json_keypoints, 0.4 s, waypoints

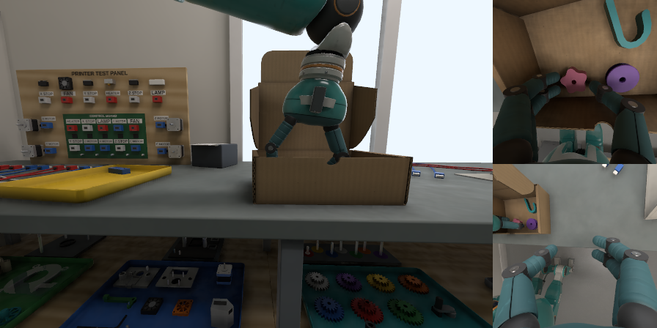R 419 -353 992, 33 19 -92, 6 -98 -18, 53, tips 0 -36 146, 12 35 147, -12 34 146. L 482 -72 832, 6 14 -99, -19 -97 -15, 43, tips 0 30 145, 12 -30 146, -12 -30 147. Base. Head 2 8. Camera 180 3 897, 99 3 -14, 3 -100 0
{"right": {"points": [379.4, -376.8, 1102.9, 417.1, -317.8, 998.9, 421.4, -389.1, 985.5], "thumb": [0.0, -35.5, 145.6], "index": [11.5, 34.7, 147.1], "middle": [-11.5, 33.9, 146.5]}, "left": {"points": [475.6, -89.4, 950.5, 476.6, -102.7, 827.1, 488.4, -41.3, 836.8], "thumb": [0.0, 30.4, 145.0], "index": [11.5, -30.3, 146.1], "middle": [-11.5, -29.7, 146.6]}, "base": [0.0, 0.0, 0.000], "head": [0.035, 0.140]}

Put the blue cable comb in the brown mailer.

{"right": {"points": [379.3, -376.8, 1103.0, 417.0, -317.5, 999.0, 421.4, -389.4, 985.4], "thumb": [0.0, -35.7, 145.6], "index": [11.5, 34.8, 147.1], "middle": [-11.5, 34.0, 146.4]}, "left": {"points": [471.4, -83.0, 1038.7, 472.4, -96.5, 915.3, 484.3, -34.8, 925.0], "thumb": [0.0, 29.4, 145.5], "index": [11.5, -27.8, 147.0], "middle": [-11.5, -28.3, 146.6]}, "base": [-0.1, -0.1, 0.000], "head": [0.034, 0.139]}
